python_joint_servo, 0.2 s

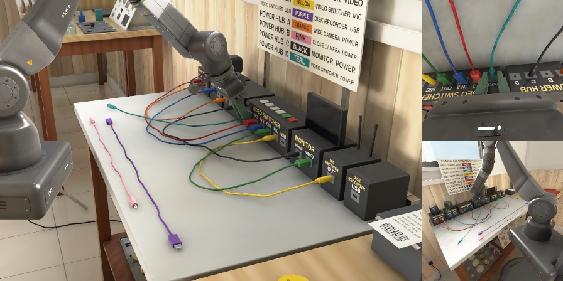R joints -31 47 89 -13 17 21, 619 250 52, 42 18 -89, -38 93 1, 20. Torso joints 430. Camera 549 -1052 534, -1 92 -40, 100 1 0
arm.servo_j([-0.548, 0.829, 1.556, -0.234, 0.297, 0.370])
arm.gripper.move(0.020)
torso.move(0.430)

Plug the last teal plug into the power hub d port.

arm.servo_j([-0.557, 0.778, 1.583, -0.206, 0.319, 0.334])
